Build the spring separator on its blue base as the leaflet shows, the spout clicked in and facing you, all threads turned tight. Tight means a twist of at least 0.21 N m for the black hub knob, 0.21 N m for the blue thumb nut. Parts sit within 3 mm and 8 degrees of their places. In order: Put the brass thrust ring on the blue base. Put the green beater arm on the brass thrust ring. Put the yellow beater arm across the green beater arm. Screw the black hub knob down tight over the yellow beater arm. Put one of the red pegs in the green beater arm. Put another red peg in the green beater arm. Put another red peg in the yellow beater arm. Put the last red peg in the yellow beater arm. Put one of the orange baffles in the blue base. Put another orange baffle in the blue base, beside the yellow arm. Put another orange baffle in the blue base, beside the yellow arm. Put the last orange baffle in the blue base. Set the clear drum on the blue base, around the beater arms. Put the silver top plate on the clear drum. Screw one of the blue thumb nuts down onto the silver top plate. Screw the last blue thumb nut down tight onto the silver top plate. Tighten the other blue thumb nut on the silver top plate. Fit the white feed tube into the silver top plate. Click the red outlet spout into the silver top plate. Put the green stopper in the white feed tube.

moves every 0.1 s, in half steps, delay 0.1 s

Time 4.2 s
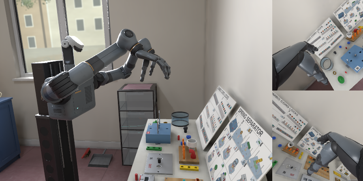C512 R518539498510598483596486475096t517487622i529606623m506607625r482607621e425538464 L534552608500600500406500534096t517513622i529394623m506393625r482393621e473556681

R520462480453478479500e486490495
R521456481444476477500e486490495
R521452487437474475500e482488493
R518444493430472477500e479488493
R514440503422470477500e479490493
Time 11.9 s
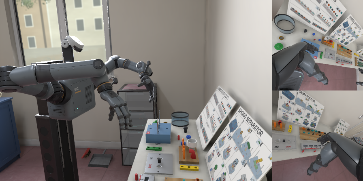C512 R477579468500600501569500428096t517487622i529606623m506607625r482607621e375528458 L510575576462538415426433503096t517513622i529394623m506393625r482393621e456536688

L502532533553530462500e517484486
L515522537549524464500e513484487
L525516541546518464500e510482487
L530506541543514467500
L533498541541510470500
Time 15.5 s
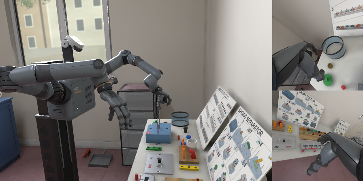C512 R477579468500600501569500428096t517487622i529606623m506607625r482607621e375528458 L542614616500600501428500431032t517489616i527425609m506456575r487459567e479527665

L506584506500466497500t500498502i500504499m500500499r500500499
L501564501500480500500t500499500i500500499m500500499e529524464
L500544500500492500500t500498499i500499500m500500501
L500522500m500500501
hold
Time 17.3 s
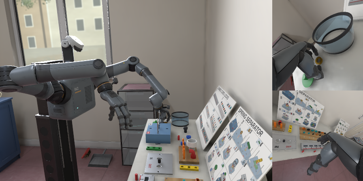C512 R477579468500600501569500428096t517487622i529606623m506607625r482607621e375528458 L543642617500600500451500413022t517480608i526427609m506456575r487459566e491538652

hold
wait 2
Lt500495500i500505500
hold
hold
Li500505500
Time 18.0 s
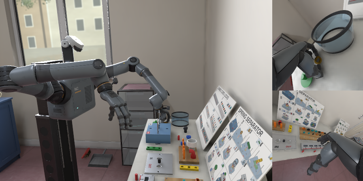C512 R477579468500600501569500428096t517487622i529606623m506607625r482607621e375528458 L543643617500600500451500413016t517476608i526431609m506456575r487459566e491539651

hold
Lt500498500i500504500
Lt500501500i500501500
Lt500499499i500502499m500500498r500500499
Lt500498499m500500497r500500497
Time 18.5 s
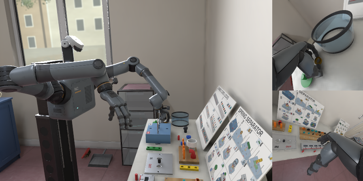C512 R477579468500600501569500428096t517487622i529606623m506607625r482607621e375528458 L543643617500600500451500413014t517476608i526435609m506456575r487459566e491539651

L500502500t500496499i500503499
Li500503499m500500497r500500497
Li500504499m500500497r500500497
Lm500500497
L500490500m500500497r500500497
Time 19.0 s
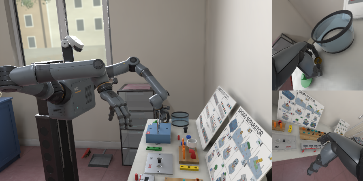C512 R477579468500600501569500428096t517487622i529606623m506607625r482607621e375528458 L543643617500600500451500413011t517473607i526435608m506456570r487459562e492539651

L500470500
L500442494500498500500m500500497r500499498
L496418487500494500500
L491408475500492500500
L488408461500490500500
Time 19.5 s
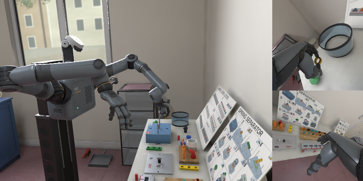C512 R477579468500600501569500428096t517487622i529606623m506607625r482607621e375528458 L542629615501600500453500412011t517473607i526435609m506456566r487459559e489534654

L484414448501488501500e495466476
L481422437501488501500e501468465
L479430427500488500500e505474455
L475440420500488500500
L475450414500488503500
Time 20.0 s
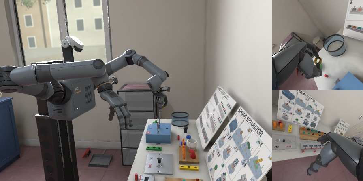C512 R477579468500600501569500428096t517487622i529606623m506607625r482607621e375529458 L537607598501600499463500407011t517473607i526435609m506456566r487458559e488525647

L473462410500486503500
L472478406500488500500
L470494401500490500500
L470516407500490500500
L475542420500490500500
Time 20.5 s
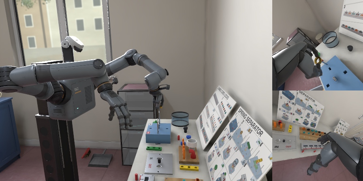C512 R477579468500600501569500428096t517487622i529606623m506607625r482607621e375529458 L529600573500600500474500404011t517473607i526435609m506456566r487458559e491525628

L482558441499492501500
L490562470e508530463
L497552492e505520483
L500540500499500499500
L500524500
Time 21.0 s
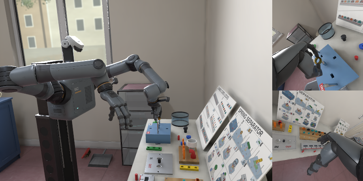C512 R477579468500600501569500428096t517487622i529606623m506607625r482607621e375528458 L526615562499600500478500402011t517473607i526435609m506456566r487458559e494533613

L499510501
hold
hold
hold
L503500503499500499500
L504504501497498497500
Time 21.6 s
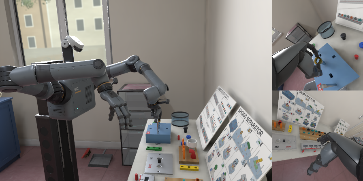C512 R477579468500600501569500428096t517487622i529606623m506607625r482607621e375528458 L526617562500600499479499402011t517473607i526435609m506456566r487458559e494534613

L503506503
L501510501499500499500
L500516500
L497522500
L500524500
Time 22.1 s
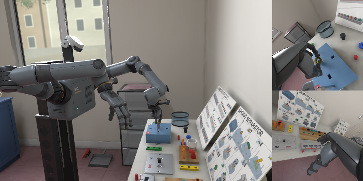C512 R477579468500600501569500428096t517487622i529606623m506607625r482607621e375528458 L527620563501600498479498402011t517473607i526435609m506456566r487458559e495535613

L500526500
L500526500
L500524500
L500522500
L500518500
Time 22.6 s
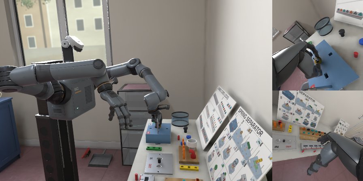C512 R477579468500600501569500428096t517487622i529606623m506607625r482607621e375528458 L527627562501600498479498402011t517473607i526435609m506456566r487458559e495539612

L500510500
hold
Lt502498500m500499499r500499499
hold
hold
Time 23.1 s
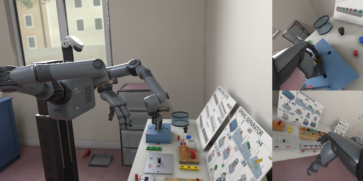C512 R477579468500600501569500428096t517487622i529606623m506607625r482607621e375528458 L527629562502600498479498402011t517473608i526435608m506455566r487458558e496541611

Lt501499499i500502499
Lt499500500i500501500m500501501r500501501
Lt499501500i500499500
Lt499502500i500498500
Lt500503500i500497500
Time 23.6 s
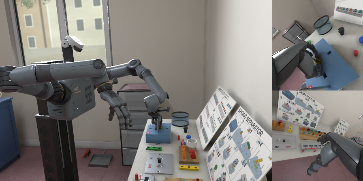C512 R477579468500600501569500428096t517487622i529606623m506607625r482607621e375528458 L527629562502600498479498402012t517474608i526434609m506456566r487458559e496541611

Lt500504501i500497500
Lt501507500i501493500m500500503r500501503
Lt501507500i501492501m500500506r500501505
Lt501506500i501493501m500500506r500501506
Lt500501500m500500505
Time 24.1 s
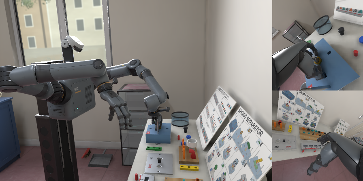C512 R477579468500600501569500428096t517487622i529606623m506607625r482607621e375528458 L527629562502600498479498402024t517482608i526427608m506456570r487460562e496541611

Lt500498500r500500503
Lm500500502
hold
hold
L499478501i500499501
L499452501
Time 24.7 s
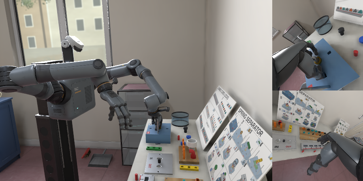C512 R477579468500600501569500428096t517487622i529606623m506607625r482607621e375528458 L527629562502600498479498402024t518481608i527425608m506456575r487460566e496541611

L501424499i500502500
L500408500
L500406500
L500416500i500501500
L500438500
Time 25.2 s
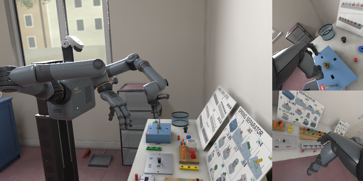C512 R477579468500600501569500428096t517487622i529606623m506607625r482607621e375528458 L526609563502600498479498402023t518481608i526426609m506456575r487460566e493531616

L500460500
L500482500
L501494499
hold
hold
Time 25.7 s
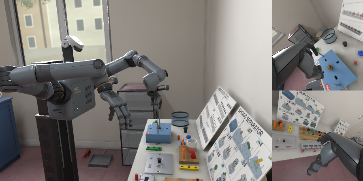C512 R477579468500600501569500428096t517487622i529606623m506607625r482607621e375528458 L526599563501600498479498402023t518481608i526427609m506456575r487460566e492526617

hold
B503500509
B508500526
R504500501499498501500 L504502504 B512500544
R509502506 B515501554
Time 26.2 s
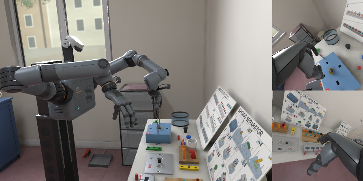C512 R485579472500600501573500432096t517487622i529606623m506607625r482607621e381528457 L529599569502600498485498401023t518481608i526427609m506456575r487460566e492526620

B518501559
B518501557
R500498500 B515501548
B511500537
R494498497 B506500523
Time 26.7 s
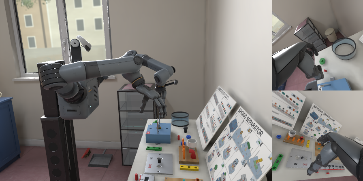C512 R516579495499600500586500449096t517487622i529606623m506607625r482607621e418528457 L538599599502600498506498400023t518481608i526427609m506456575r487460566e490526641

hold
R496500496 L496498496
R496500496
hold
hold
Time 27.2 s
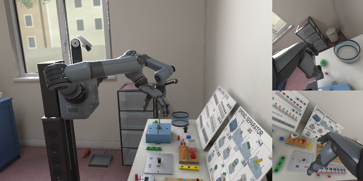C512 R518579497500600500587500451096t517487622i529606623m506607625r482607621e423528457 L538599601502600498508498400023t518481608i526427609m506456575r487460566e489527644

hold
hold
hold
hold
hold
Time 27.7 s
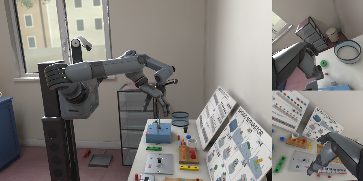C512 R518579497500600500588500452096t517487622i529606623m506607625r482607621e424528458 L538599602502600498509498400023t518481608i526427609m506456575r487460566e489527644

hold
Rm500487500r500495501
Rm500461491r502473499
Ri500499500m500444469r505441478
Rm500454455r504442453
Rm500477461r502466449
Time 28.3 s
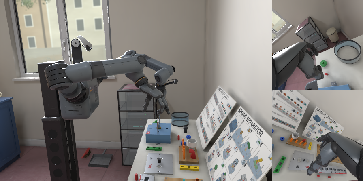C512 R518579497500600500588500452077t517487622i529605624m506557605r486560611e424528458 L538599602502600498509498400023t518481608i526427609m506456575r487460566e489527644

hold
hold
Rr500500497
R499502507t500504501i500496501
R498506525500498500500i499493502m500500499r500500499
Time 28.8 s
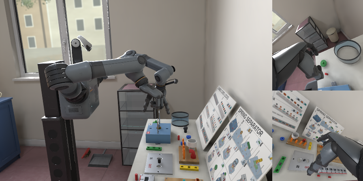C512 R518579498500600500588500452071t517487622i529605624m506544575r487541567e424528458 L538599602502600498509498400023t518481608i526427609m506456575r487460566e489527644

R495522545500496500500t500501500i500497501
R495550562499492499500t500502501i500499501
R495576568500490497500t500501500i500502500
R494592564501490499500m500500501
R494600552501488499500e555490520
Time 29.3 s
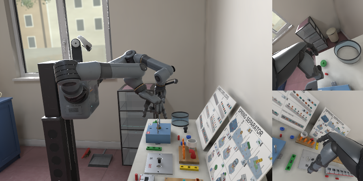C512 R517592512500600500590499457065t517492623i529602625m506544574r487541567e432526460 L538599602502600498509498400023t518481608i526427609m506456575r487460566e489527644

R495604543500488497500
R495604531500488497500
R496598521501490499500
R497584511501494499500
R500562503
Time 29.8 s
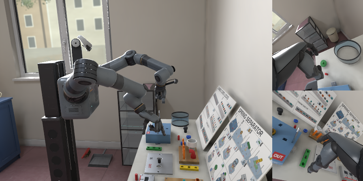C512 R516620521501600500594499466065t517492623i529602625m506544575r487541567e448526466 L538599602502600498509498400023t518481608i526427609m506456575r487460566e489526644

R500538500500498497500e521506510
R500516500
hold
hold
hold
hold
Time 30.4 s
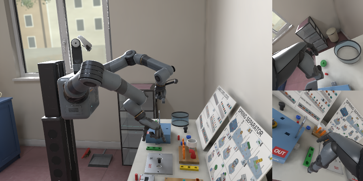C512 R517627521503600500594498467065t517492623i529602625m506544575r487541567e453528468 L538599602502600498509498400023t518481608i526427609m506456575r487460566e489526644

R499504501501500501500
R499512501
R499522499
R499530499
R500536500
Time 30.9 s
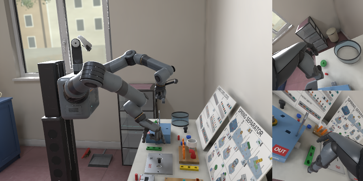C512 R516631521502600500594498467065t517492623i529602625m506544575r487541567e454529468 L538599602502600498509498400023t518481608i526427609m506456575r487460566e489526644

R501536501
R500530500
R499520501
R499510501
hold
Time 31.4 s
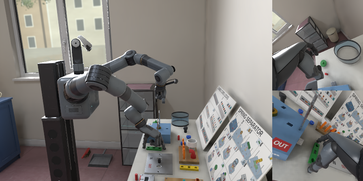C512 R516638521502600501594498467065t517492623i529602625m506544575r487541567e459533470 L538599602502600498509498400023t518481608i526427609m506456575r487460566e489526644

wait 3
R500502500
hold
hold
Rt500506501i500498500
Rt500508501i500496500
Rt500508501i500495500
Rt500507501i500495500
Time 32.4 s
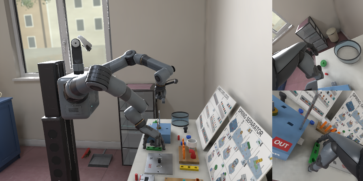C512 R516639522502600501594499467060t517495623i528599625m506544575r487541567e460533470 L538599602502600498509498400023t518481608i526427609m506456575r487460566e489526644

Rt500506500i500495500
Rt500506500i500495500
Rt500506500i500495500
Rt500504501i500498501
Rt501508501i500494501m500500498r500500498
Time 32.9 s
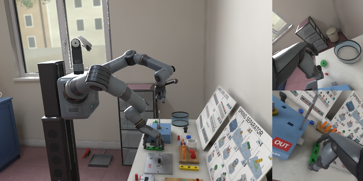C512 R516638522501600501594499467054t517498623i528593625m506544575r487541567e460533470 L538599602502600498509498400023t518481608i526427609m506456575r487460566e489526644

Rt500512501i499491501m500500497r500500497
Rr500500497
Rm500500497r500500497
Rt501511501i499491500m500500497r500500497
Rm500500497r500500497
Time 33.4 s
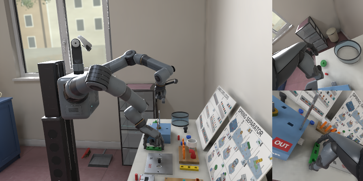C512 R516638522502600501594499467053t516499623i528593625m506544571r487541563e460533470 L538599602502600498509498400023t518481608i526427609m506456575r487460566e489526644

Rm500500497r500500497
R500500497499502499500
R500490497499506499500m500500497r500501497
R503478500500514500500
R507478504500532500500i499491501m500500497
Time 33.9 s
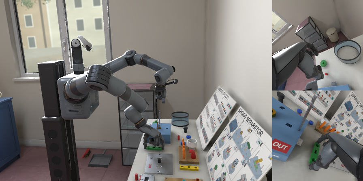C512 R516637521502600500593499464052t516500623i528593625m506544567r487541558e459533470 L538599602502600498509498400023t518481608i526427609m506456575r487460566e489527644

R511484505500548500500m500500497r500501499
R516490507500556500500e543502539
R518496507501558501500e546504545
R517498505501554501500e540510539
R514502505500548500500e534516531
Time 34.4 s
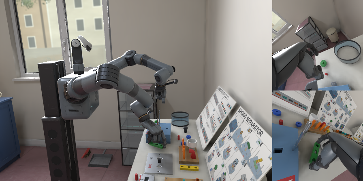C512 R520634523501600501566500425052t516500623i528593625m506544564r486542557e468533477 L538599602502600498509498400023t518481608i526427609m506456575r487460566e489527644

R510508504499532501500
R507510501499518501500
R503508500
hold
hold
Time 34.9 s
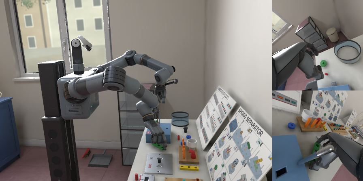C512 R522636523501600500549500413052t516500623i528593625m506544564r486542557e474537483 L538599602502600498509498400023t518481608i526427609m506456575r487460566e489526644

hold
R501502499
R503504500497500500500
R503508500
R500512500
R500512500t503510501i499490501m500501500
R500510500
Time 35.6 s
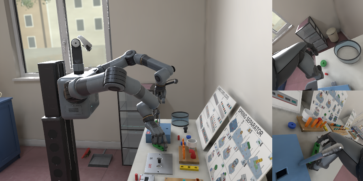C512 R523637523501600499549499413052t516500623i528593625m506544564r486542557e475538484 L538599602502600498509498400023t518481608i526427609m506456575r487460566e489526644

R500506500
hold
hold
Rt501507501i499492501
Rt501503500i500497500
Rt500499500i500501500
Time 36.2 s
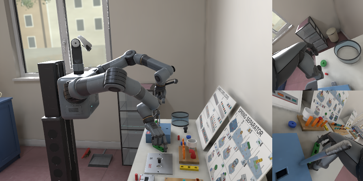C512 R523638523501600500549500413053t517500624i528593625m506545564r486542557e475538484 L538599602502600498509498400023t518481608i526427609m506456575r487460566e489526644

Ri500501500
Rt500498500i500502500
Rt500497500i500502500
Rt500492500i500505500m500500502r500499501
Rt500491499i500505500m500499505r500499505
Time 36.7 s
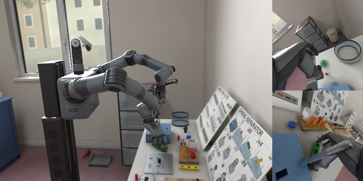C512 R523638523501600500549500413057t517498623i528597625m506545564r486542557e475538484 L538599602502600498509498400023t518481608i526427609m506456575r487460566e489526644

Rt500492498m500498507r500498506
Rt501495498m500499507r500498506
Rm500500506r500499505
Rt500499500
Rt500502501
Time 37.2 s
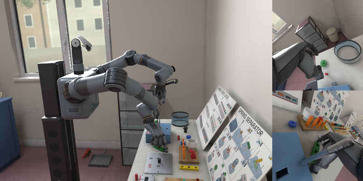C512 R523639523501600499549499413068t517488622i529601625m506544573r487540565e475539484 L538599602502600498509498400023t518481608i526427609m506456575r487460566e489526644

Rt500503501m500500501r500500501
Rt500503501
R500498500t500503501
R499482499
R500462500
R500446500
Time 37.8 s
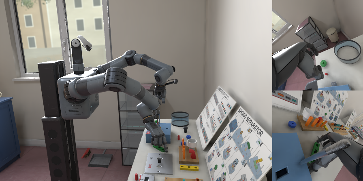C512 R523637523501600499549499413065t517491623i529601625m506544575r487540566e475538484 L538599602502600498509498400023t518481608i526427609m506456575r487460566e489526644

R500440500t500499500
R500452500
R500468500
R500484500
hold
